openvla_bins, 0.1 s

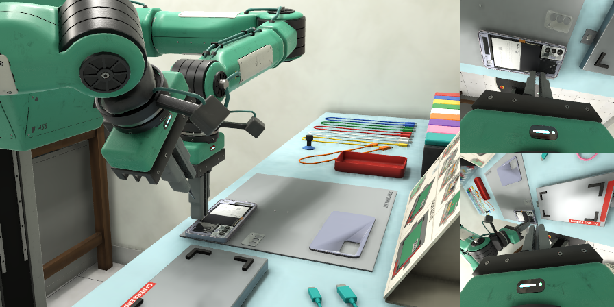R -57 27 597, 26 58 77, -31 81 -50, 8. L -51 92 837, 0 97 26, -36 24 -90, 9. Base. Camera 337, 0 -97 -26

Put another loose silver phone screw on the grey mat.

128 128 128 128 128 128 0 128 131 128 128 128 128 22 128 128 128
